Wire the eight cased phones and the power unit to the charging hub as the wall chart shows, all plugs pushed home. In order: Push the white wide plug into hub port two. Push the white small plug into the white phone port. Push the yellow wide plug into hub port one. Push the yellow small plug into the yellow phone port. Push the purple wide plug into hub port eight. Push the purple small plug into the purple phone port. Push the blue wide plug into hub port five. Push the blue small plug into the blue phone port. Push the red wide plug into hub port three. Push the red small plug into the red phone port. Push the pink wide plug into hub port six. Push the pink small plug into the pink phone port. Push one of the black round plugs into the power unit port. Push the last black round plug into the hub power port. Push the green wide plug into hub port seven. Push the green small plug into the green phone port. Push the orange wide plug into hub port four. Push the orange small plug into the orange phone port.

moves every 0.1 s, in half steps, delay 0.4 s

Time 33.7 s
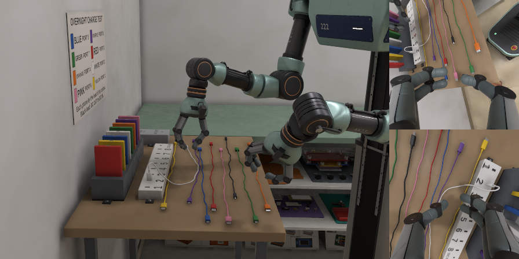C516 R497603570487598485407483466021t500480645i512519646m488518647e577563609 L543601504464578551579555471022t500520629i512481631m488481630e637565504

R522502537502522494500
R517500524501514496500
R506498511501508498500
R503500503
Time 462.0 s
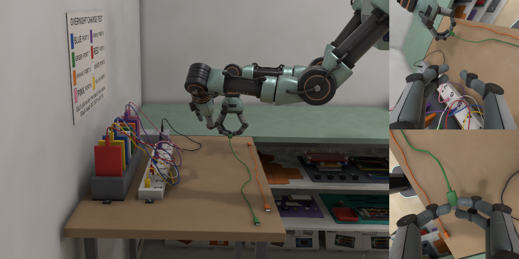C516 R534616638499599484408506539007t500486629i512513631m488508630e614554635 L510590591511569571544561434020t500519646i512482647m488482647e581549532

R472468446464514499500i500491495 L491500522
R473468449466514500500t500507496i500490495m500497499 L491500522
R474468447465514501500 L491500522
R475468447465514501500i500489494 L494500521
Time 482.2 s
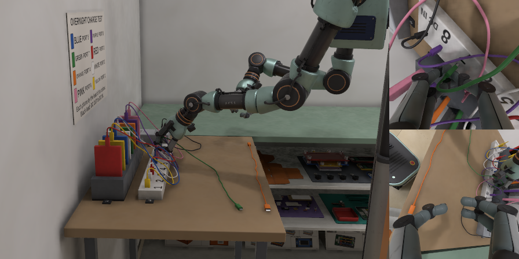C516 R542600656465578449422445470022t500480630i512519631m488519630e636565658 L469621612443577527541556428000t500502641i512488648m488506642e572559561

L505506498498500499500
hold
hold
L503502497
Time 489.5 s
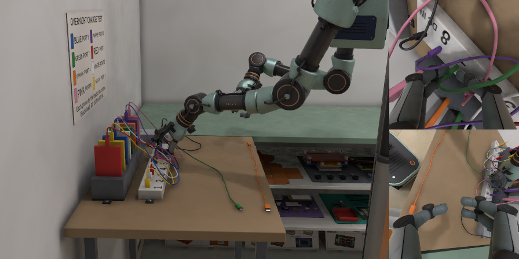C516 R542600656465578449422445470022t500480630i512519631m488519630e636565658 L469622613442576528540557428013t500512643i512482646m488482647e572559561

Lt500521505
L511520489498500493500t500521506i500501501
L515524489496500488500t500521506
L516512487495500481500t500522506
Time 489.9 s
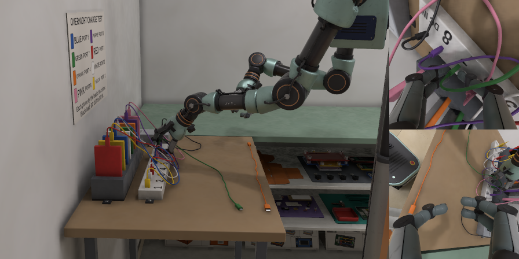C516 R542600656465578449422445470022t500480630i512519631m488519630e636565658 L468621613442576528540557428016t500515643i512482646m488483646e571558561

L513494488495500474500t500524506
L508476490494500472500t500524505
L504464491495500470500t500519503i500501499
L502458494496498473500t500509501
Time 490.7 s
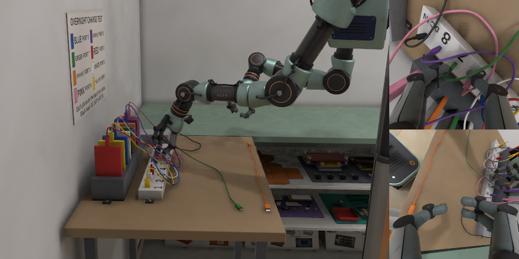C516 R541600656465578449422445470022t500480630i512519631m488519630e636565658 L471617611460588524551543426036t500536649i512483647m488483646e565556562

L558466527510488469500
L560476511508482473500
L554484487504478478500
L548492459499472485500
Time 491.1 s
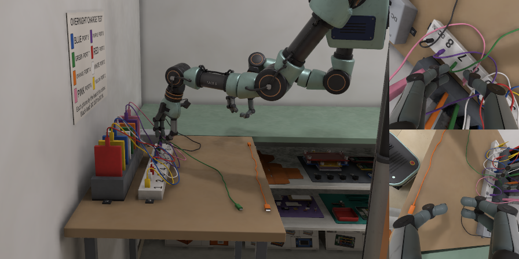C516 R542600656465578449422445470022t500480630i512519631m488519630e636565657 L474608612479595523561531427023t500523647i512483646m488483646e559552564

L542498437497466490500
L539502427494464493500
L538502425491464495500
L538502425491464495500
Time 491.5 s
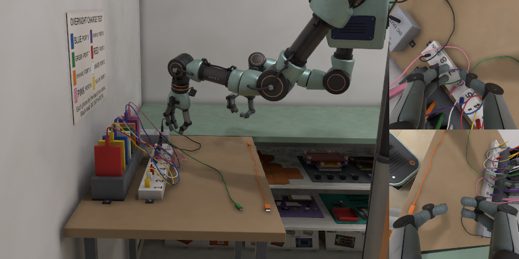C516 R542600656465578449422445470022t500480630i512519631m488519630e636565658 L487603614494596526575521438018t500518645i512483646m488483646e562553565

L537502426493464495500
L537504426494464493500
L538504425492464493500
L536502430491466495500
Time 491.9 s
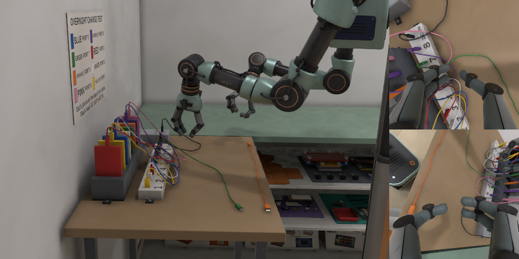C516 R542600656465578449422445470022t500480630i512519631m488519630e636565658 L495603599493598521590515459018t500518645i512483646m488483646e571560557

L532502435493468495500
L523502451495476496500
L518500466497484497500
L510500485
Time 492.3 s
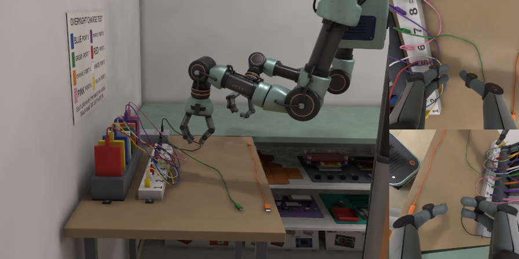C516 R542600656465578449422445470022t500480630i512519631m488519630e636565658 L503604583493599514598509485018t500518645i512483646m488483646e579564546

L504498495498498499500
hold
hold
B500500501
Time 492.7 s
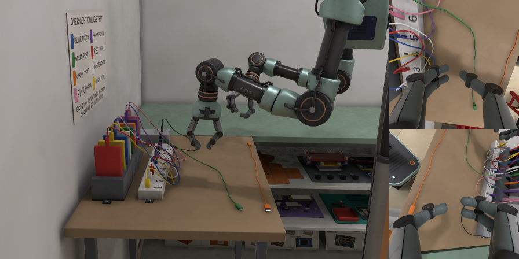C516 R542600656465578449422445470022t500480630i512519631m488519630e636565658 L508604572493599509600506503018t500518645i512483646m488483646e583565537

B498499507
B495497518
B491496531
B487494544
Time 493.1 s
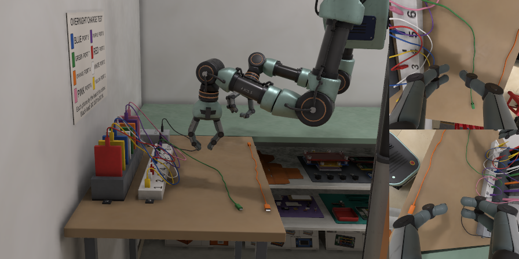C516 R542600656465578449422445470022t500480630i512519631m488519630e636565658 L508604572494599508600506504018t500518645i512483646m488483646e583565537

B484492553
B482490563
B481489570
B480489574
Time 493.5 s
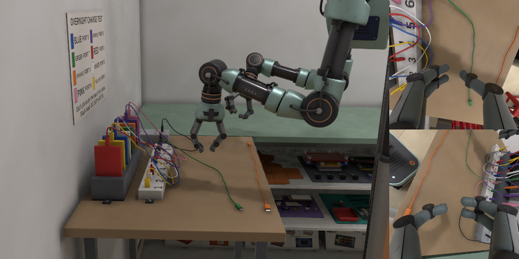C516 R540600651468578447424445466022t500480630i512519631m488519630e634565658 L511604565493599508599506509018t500518645i512483646m488483646e588565535

B479488576
B479489575
B479489573
B481490568
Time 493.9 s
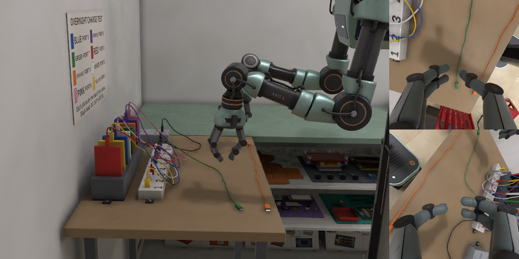C516 R539600634478578442431445452022t500480630i512519631m488519630e630565658 L526604544492599506596506527018t500518645i512483646m488483646e607565528

B484491559
B486493549
B489494537
B493496527
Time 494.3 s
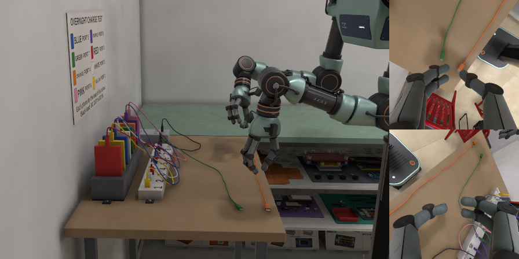C516 R540600613491578439444445438022t500480630i512519631m488519630e624565657 L548604523491599505588506548018t500518645i512483646m488483646e630565525

B497498513
hold
hold
hold
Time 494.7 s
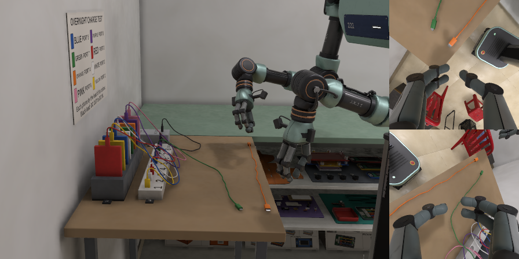C516 R544600600501578438454445430022t500480630i512519631m488519630e620565655 L566604511490599503579506561018t500518645i512483646m488483646e647565526

hold
hold
Rt500499501i500501501m500501501
Rt500491508i500509508m500508508
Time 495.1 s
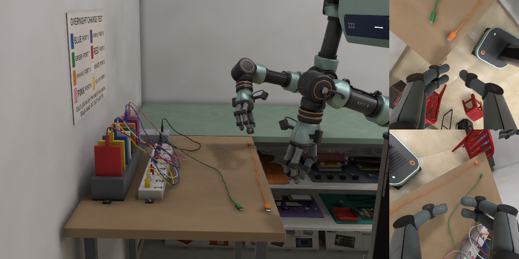C516 R544600598502578438455445429022t500480630i512519631m488519630e619565655 L568604510490599503578506563018t500518645i512483646m488483646e649565527

Rt500473516i500527516m500527516
Rt500458516i500541515m500541516
Rt500456507i500544507m500544507
Rt500471500
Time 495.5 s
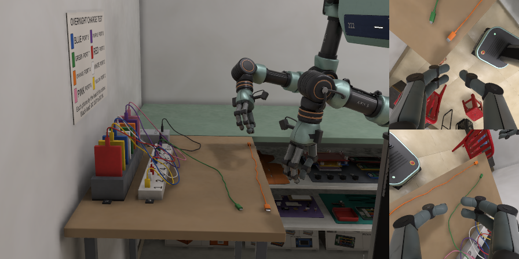C516 R545600598502578438455445429022t500480630i512519631m488519631e619565655 L568604510490599503578506563018t500518645i512483646m488483646e649565527

Rt500485498i500515498m500515498
Rt500495499
hold
Lt500501501i500498501m500499501
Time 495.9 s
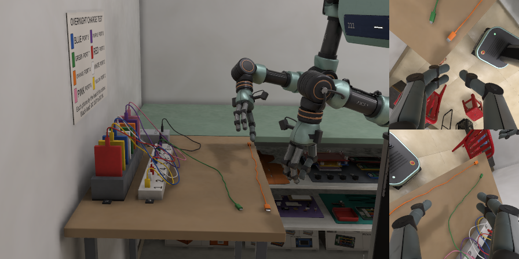C516 R544600598502578438455445429102t500440648i512559649m488559649e619565655 L568604510490599503578506562018t500518645i512483646m488483646e649565527

Lt500511504i500488504m500489504
Lt500528505i500469505m500470505
Lt500544502i500455502m500456502
Lt500546496i500456497m500456497
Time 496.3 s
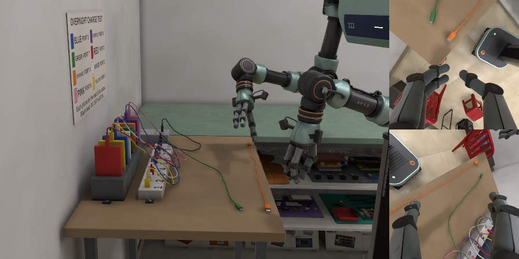C516 R545600598502578438455445429126t500425646i512574647m488574647e619565655 L568604510490599503578506562018t500518645i512483646m488483646e649565527

Lt500530495i500470495m500470495
Lt500516495
hold
Lm500498499
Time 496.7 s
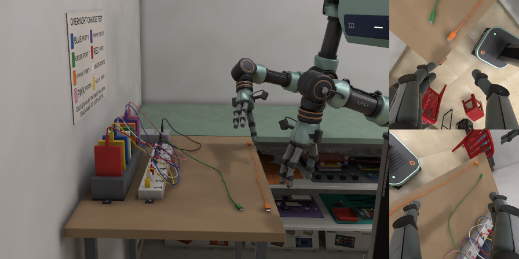C516 R545600598502578438455445429126t500425646i512574647m488574647e619565655 L568604510490599503578506563088t500553651i512448652m488448652e649565527

R500498500t500506500i500494500m500494500 L499498502t500494500i500505499m500505499
R496496499t500512500i500488500m500488500 L492502503t500487500i500512499m500512499
R489492496498498499500m500489500 L485504505t500488500
R481490493t500509499i500490499m500490499 L477508508499500497500t500490499i500510499m500510499
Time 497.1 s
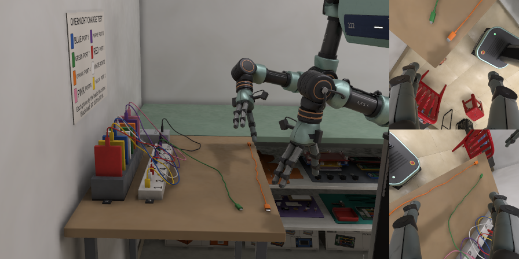C516 R545600598502578438455445429126t500425646i512574647m488574647e619565655 L568604510490599503578506563126t500576645i512426647m488427647e649565527

R477488493496498499500t500507499i500490499m500489499 L472510511t500493500i500511500m500511500
R477488493t500506500i500489500m500489500 L470512512499502497500t500494500i500512500m500512500
R477488493496498499500t500506500i500488500m500488500 L470512512499502497500t500495500i500512500m500512500
R478488491496498499500t500507500i500488500m500487500 L469510509499500497500t500494500i500512497m500512497
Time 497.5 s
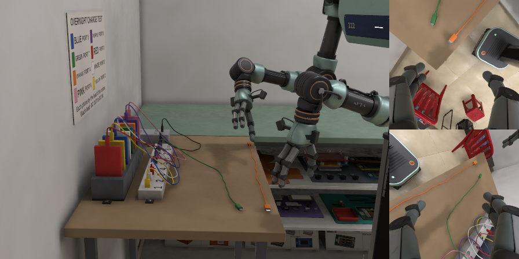C516 R543599597503578437456445429109t500436646i512562647m488562647e618565654 L566605511490600503578506563108t500563646i512438647m488438647e647565528

R478488491496498499500t500508500i500488500m500488500 L469510509499500497500t500493500i500512492m500512492
R478488491t500508500i500488500m500488500 L470510510t500492500i500513486m500514485
R477488493498498499500t500508500i500488500m500488500 L470510510499502497500t500491497i500512487m500512487
R475488492496498499500t500509500i500488500m500488500 L470512512t500490494i500511492m500510492
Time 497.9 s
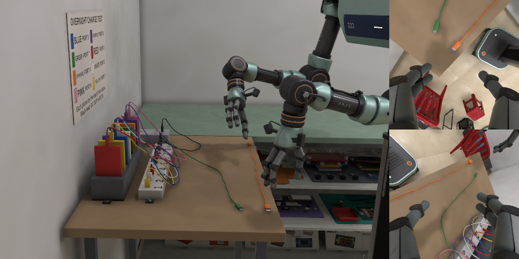C516 R537597595505576435456444430087t500444646i512548647m488548647e611564653 L559608513493600502578504562087t500556646i512452646m488452646e640564531

R475488492496498499500t500509500i500488500m500488500 L470512510499500497500t500490491i500510497m500510498
R478488491496498499500t500510500i500488500m500488500 L469510509t500488487i500510499m500512499
R479488492t500512500i500489500m500489500 L468510511499500497500t500489490i500505500m500505500
R478488491498498499500t500512500i500495500m500495500 L470512510t500492494i500505500m500505500
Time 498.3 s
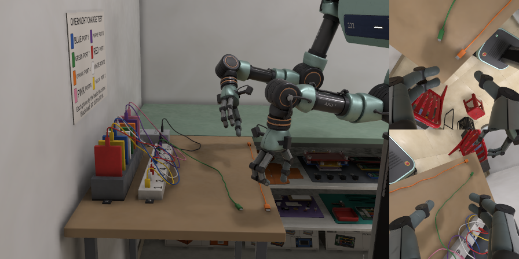C516 R532595593507575434456443431063t500454646i512534647m488534647e605562652 L551611515495600501579503561059t500545644i512469632m488469632e632561533

R478488491496498499500t500512500i500496500m500496500 L472512511t500494498i500504500m500503500
R478486491496498499500t500512500 L475514510500502500500t500495499
R478486491498498499500t500503499i500495499m500496499 L478514507499502497500t500494500
R476488491498498499500t500501500i500499500m500499500 L481516505t500493500i500501500
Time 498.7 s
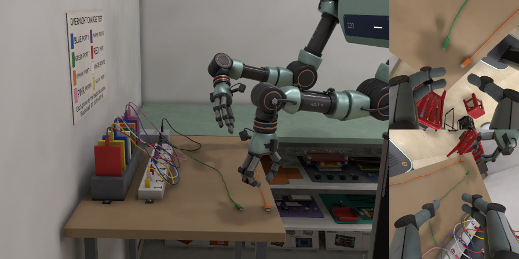C516 R526593592508573432457442431037t500467646i512521647m488520647e599560650 L544614518498600501579501561035t500531631i512478631m488479631e624558534

R478490491496498499500t500503499i500498499m500498499 L483518506
R478488491496498499500t500510497i500495498m500495498 L483518506t500500499i500501500m500501500
R479486492498498499500t500501500i500501500m500501500 L484518507500500500500t500498498i500503499m500503499
R483490493498498499500t500501500i500500501m500500501 L488514504t500501500i500501500m500501500
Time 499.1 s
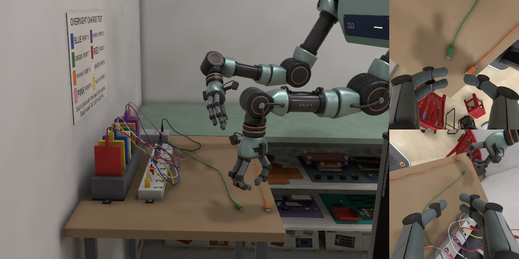C516 R521591590511572431457441432023t500477645i512517646m488517646e593557648 L538617519499600500580500561025t500524630i512482631m488482631e618555535

R491494496t500498501i500503501m500503501 L492508503t500497499i500502499m500502499
R496494499t500500501 L497502501t500498501i500499500m500499500
hold
hold
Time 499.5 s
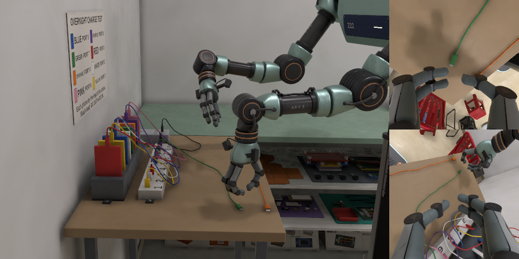C516 R515588588513570430458440432017t500482644i512515646m488515646e586554646 L534622521500600500580500560020t500521629i512484630m488484630e613552534

hold
hold
hold
hold
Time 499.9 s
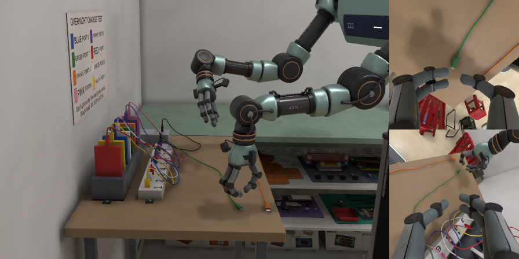C516 R514588587513570429458439433019t500481645i512517646m488517646e584553646 L533623521500600500580500561018t500519629i512483630m488483630e611551534

L502510501
L502522501
L501534503
L501540503
L502536501
L502526501
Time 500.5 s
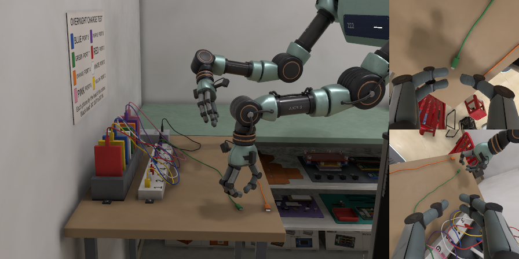C516 R514588587513570429458439433019t500481646i512518646m488517646e585553646 L533624521500600500580500561018t500519629i512483630m488483630e611551534

L502516501
L504510501
hold
hold
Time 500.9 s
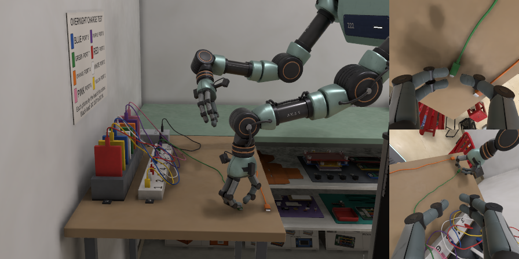C516 R514588587513570429458439433019t500481646i512518646m488517646e585553646 L533632521500600500580500560018t500519629i512483630m488483630e608548532

L503498499
hold
hold
hold
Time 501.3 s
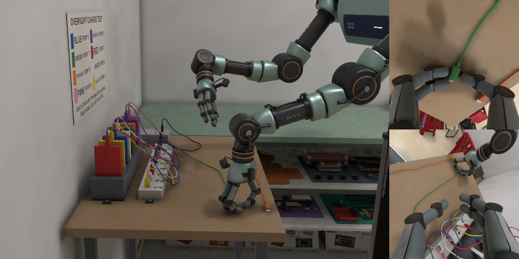C516 R514588587513570429458439433019t500481646i512518646m488517646e585553646 L533635522500600500580500561018t500518629i512483630m488483630e607547532

hold
L503500499
Lt500496500i500504500m500504500
L504500501t500495500
Li500505500m500504500
Lt500497500i500504500m500504500
L504502500t500497500i500504500m500504500
L504500500t500502500i500500501m500499500
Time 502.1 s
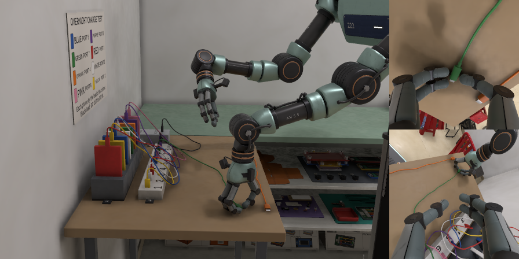C516 R514588588513570429458439433019t500481646i512518646m488517646e585553646 L533635521500600500580500561015t500517629i512485630m488485630e607547531

Lt500499499i500502499m500501499
Lt500495497i500504498m500504498
Lt500492496i500506497m500506497
Lt500493496
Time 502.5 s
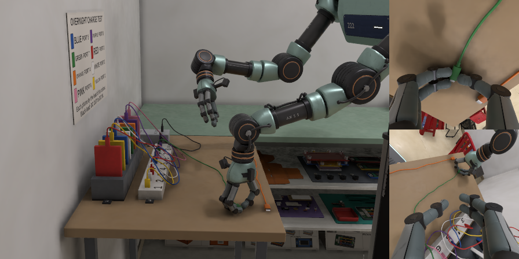C516 R514588588513570429458439433019t500481646i512518646m488517646e584553646 L533635521499600500580500561008t500514629i512488630m488488630e607547532

Lt500492496i500507497m500506498
Lm500504499
hold
Lt500492495i500508496
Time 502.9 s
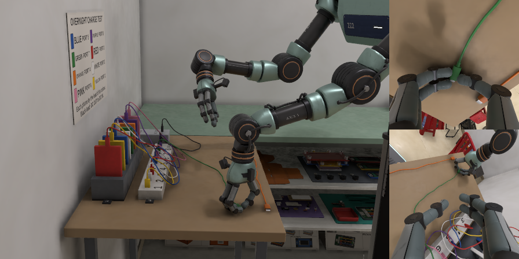C516 R514588587513570429458439433019t500481646i512518646m488517646e584553646 L533635521500600500580500561007t500513629i512489630m488489629e607547532

R501500496 L504498501
R499500491 L504494501
R497500486 L503484503
R493500478 L499468508
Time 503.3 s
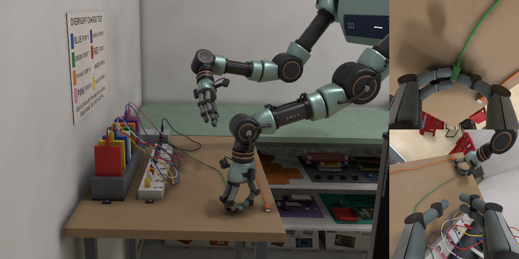C516 R514588587513570429458439433019t500481646i512518646m488517646e584553646 L533635521499600500580500561006t500513629i512489630m488491628e607547532

R492498476 L495452518
R492500476 L491436529502500501500
R491500473 L487430540510498502500
R491500473 L486444546521498502500t500492495i500509495m500503500
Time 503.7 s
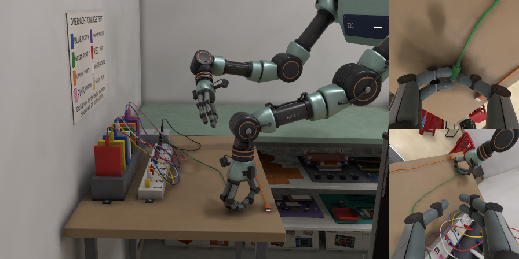C516 R513589585513570429458440433019t500481646i512518646m488517646e584552644 L533633522500600500580500561006t500513629i512488630m488491629e608548532

R492502476 L483456549530498505500
R491502473 L480458552536498507500
R491500473 L480462550538498506500
R493498474 L480464550538498506500t500491495i500510495m500503499
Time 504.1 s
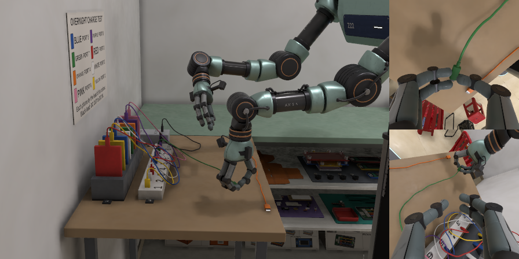C516 R511589579513569429458439433019t500481646i512518646m488517646e581550640 L530620529498600505579498561006t500513629i512488630m488491629e610549536

R493500474 L482464551538498508500
R493500474 L483462554539498509500
R492502476 L482464551538498508500
R491502473 L482464553540498507500
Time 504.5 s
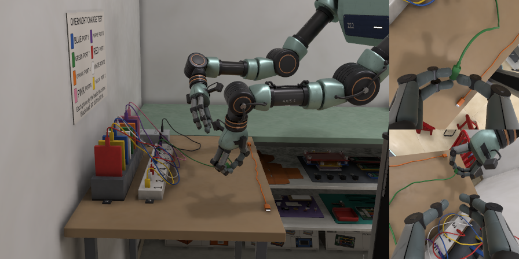C516 R508590574513569429458439433019t500481646i512518646m488517646e578547636 L526612541494595531579485560006t500513629i512488630m488492630e608548535

R492500476 L484468547536498507500
R496498483 L487474538528498506500
R500498489 L493482523518498503500
L500490511508500501500
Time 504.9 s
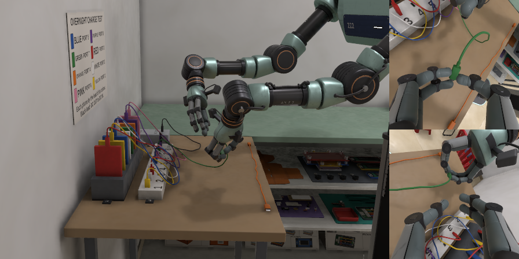C516 R506590568513569429458439433019t500481646i512518646m488517646e575543632 L521604553489582556579473555005t500512629i512488631m488492630e607547533

hold
L504498501i500511494
R502498501
hold
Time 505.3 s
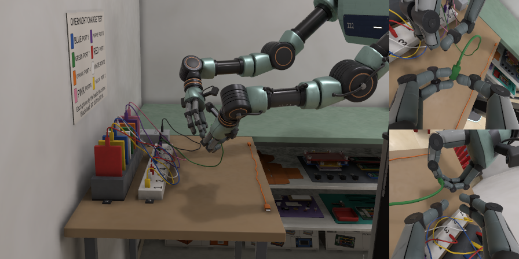C516 R504591564513570429458439433019t500481646i512518646m488517646e573540629 L518600560486570570579466551005t500512629i512488631m488492630e605545532

hold
hold
hold
hold
R504496500
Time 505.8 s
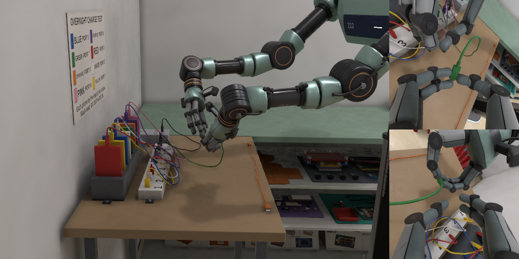C516 R504591564513570429458439433019t500481646i512518646m488517646e573540629 L518600560486570570579466550005t500512629i512488631m488492630e605545532

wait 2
R504496501
hold
R506498502
R510498502
R518498503503502499500
R527500502504504500500
R533502502506504500500
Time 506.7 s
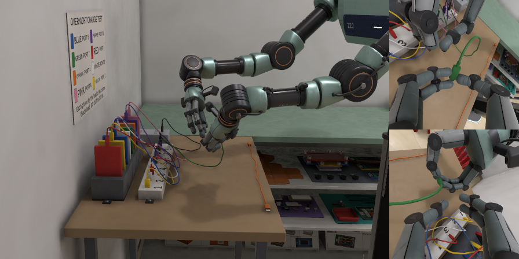C516 R504591564513570429458439433019t500481646i512518646m488517646e573540629 L518600560486570570579466550005t500512629i512488631m488492630e605545532

R536502501504504500500 Li500512493m500502499
R534504500504504500500
R524504499504502500500
R511504498503502499500t500504500i500497500m500497500
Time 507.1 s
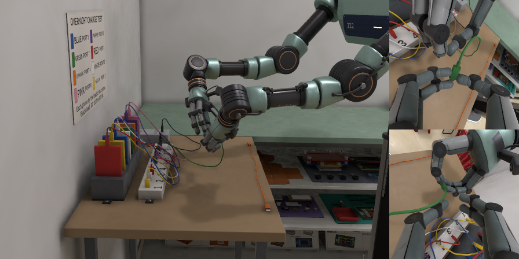C516 R508591565512571431456441432019t500481646i512518646m488517646e577544629 L518600560486570570579466550005t500512629i512488631m488492630e605545532

R505504498t500505500i500496500m500496500
R505504498t500505500i500496500m500496500
R505502498t500505500i500496500m500496500
R505502498t500505500i500496500m500496500
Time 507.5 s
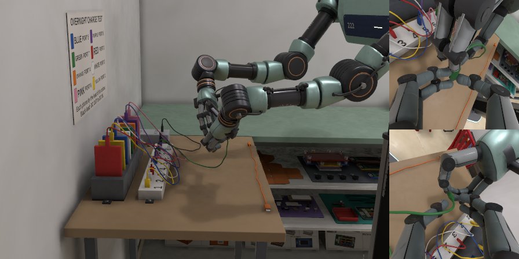C516 R514592564510573433454444431019t500481646i512517646m488517646e584549628 L518599560486570570579466550005t500512629i512488631m488492630e605545532

Rt500505500i500496500m500496500
Rt500500499i500496500m500496500
R503498499t500499500i500495500m500496500
Ri500501500m500496500
